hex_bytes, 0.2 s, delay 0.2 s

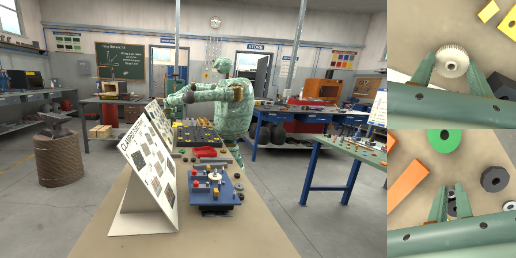R -202 401 1756, 0 100 0, 43 0 90, 14. L -199 401 1442, 0 100 -2, 95 1 32, 51. Base. Camera 1264, 1 27 96, 100 -5 0

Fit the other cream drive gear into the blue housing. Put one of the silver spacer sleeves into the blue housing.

7F58655AF808809830FFE6FF91D675800800800A07800800800
